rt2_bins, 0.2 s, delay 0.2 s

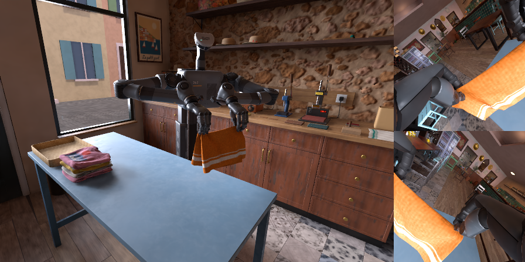R 547 -197 295, 22 4 -97, 95 20 23, 0, tips 16 40 123, 24 49 124, 6 51 124, -13 48 121. L 521 -1 280, 20 3 -98, -98 -7 -20, 0, tips 16 -38 124, 24 -53 125, 6 -54 125, -13 -47 121. Base. Camera 1319 -581 562, -87 39 -30, 40 92 2

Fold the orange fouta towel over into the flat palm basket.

0 122 142 129 128 128 119 255 128 128 128 128 128 128 128 128 128 128 128 128 130 143 130 128 127 119 255 128 128 128 128 128 128 128 128 128 128 128 128 128 128 128
